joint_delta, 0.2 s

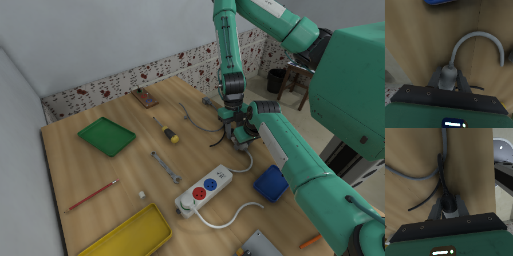R joints -52 137 32 134 98 -37 -20, 401 -186 22, -1 25 -97, -100 -5 0, 34. L joints 88 9 -98 113 -100 68 -161, 398 -126 19, 1 -26 -96, 100 5 -1, 38. Torso joints 526. Base. Camera 705 246 554, -21 -69 -70, -95 32 -3

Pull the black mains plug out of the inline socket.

R503490496499505496485490 L500500500500499500502490 B500500500
